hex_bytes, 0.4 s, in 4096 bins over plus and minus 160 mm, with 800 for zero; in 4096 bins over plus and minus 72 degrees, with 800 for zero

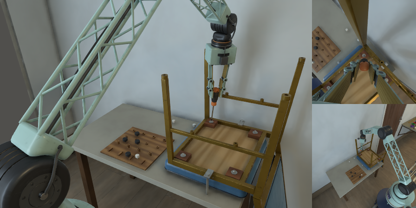R 267 520 1151, -3 100 9, 99 2 12, 32. Base. Camera 803, -2 44 90, 100 6 0

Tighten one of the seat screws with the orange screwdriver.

8027D680281A7FAC08FFF800800800
